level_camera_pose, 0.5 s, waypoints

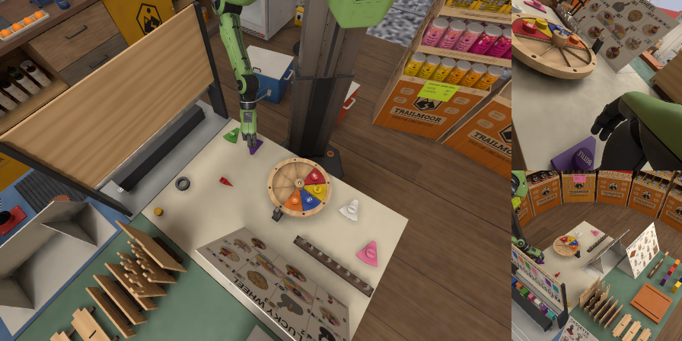R -61 794 565, 0 100 0, -7 0 -100, 49, tips 15 15 124, 24 79 125, 7 78 126, -10 40 67. Base. Camera 849, -6 89 46, 100 6 0
R485699391500600500493500400049t500500500i500500500m500500500r500500500 B500500500

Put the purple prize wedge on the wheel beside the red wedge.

R485702391505599489502489401032t500507500i500490500m500490499
